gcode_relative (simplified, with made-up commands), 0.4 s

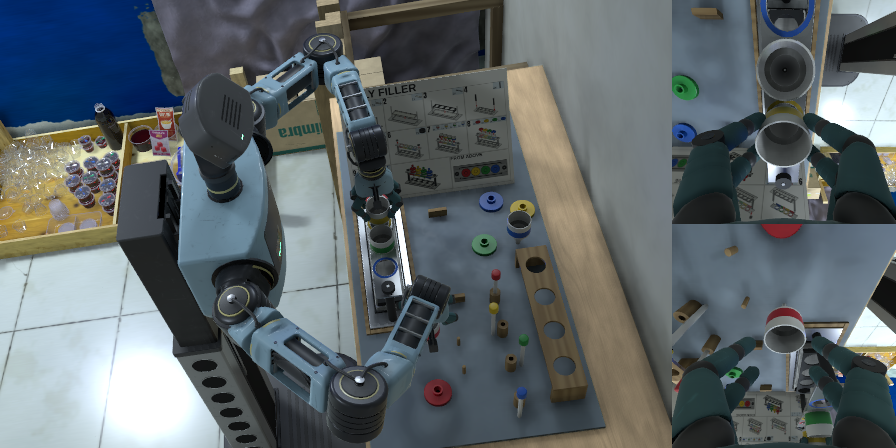R 397 -115 135, 0 38 -93, -100 1 0, 57, tips 19 -37 131, 19 37 131, -19 36 131, -19 -36 131. L 329 146 190, 0 2 -100, -100 0 0, 37, tips 18 27 131, 19 -26 131, -19 -28 131, -19 27 131. Base. Camera 335 -988 1601, -6 62 -79, 99 -8 -14

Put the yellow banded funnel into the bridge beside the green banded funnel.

T1 G91 G1 X0.0 Y0.0 Z0.0 A0.0 B0.0 C0.0 S57.3
T2 G91 G1 X0.0 Y-0.2 Z-12.8 A0.0 B0.0 C0.0 S22.0
